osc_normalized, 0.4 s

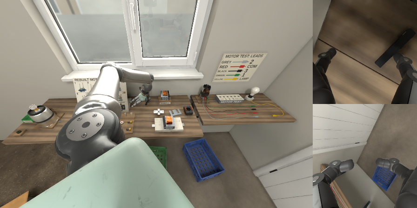R 514 -452 152, 58 -29 -76, -79 0 -61, 38, tips 0 -29 129, 23 103 129, 0 27 131, -23 103 129. L 443 709 26, -6 37 -93, 97 -19 -14, 113, tips 0 67 144, 23 -102 130, 0 -64 147, -23 -103 129. Base. Head 52 43. Camera 105 65 687, 45 57 -69, 78 -62 0

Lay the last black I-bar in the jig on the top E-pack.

[0.000, 0.000, 0.000, 0.000, 0.000, 0.000, 0.40, 0.000, 0.000, 0.000, 0.000, 0.000, 0.000, 0.000, 0.000, 0.000, 0.000, 0.000, 0.000, -0.026, 0.007, -0.001, 0.000, 0.000, 0.000, -0.72, 0.000, -0.011, 0.007, 0.000, 0.000, 0.000, 0.000, 0.000, 0.000, 0.000, 0.000, 0.000, 0.000, 0.000, 0.000, 0.000, 0.000]
